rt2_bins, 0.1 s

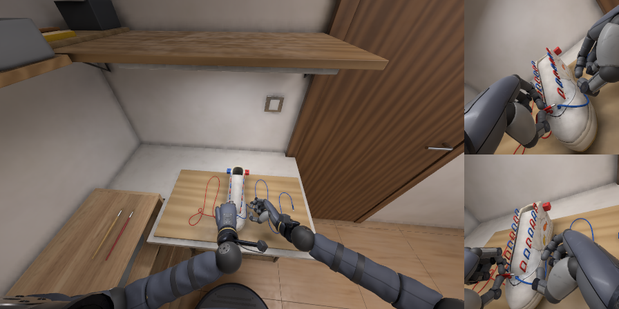R 431 -39 940, 7 86 -50, 100 -9 -2, 5, tips 17 32 106, 18 61 108, 6 44 74, -10 40 66, -21 39 60. L 413 41 943, 44 12 -89, -89 -8 -45, 0, tips 18 -37 106, 20 -53 108, 6 -45 63, -10 -43 56, -22 -42 51. Base. Camera 131 6 1560, 71 6 -70, 8 -100 0

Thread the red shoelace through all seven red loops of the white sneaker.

0 128 128 128 128 128 128 241 128 128 128 128 128 128 128 128 128 128 128 128 128 128 128 130 126 128 127 127 130 255 128 128 128 128 128 128 128 128 128 128 128 128 128 128 128 128 128 128
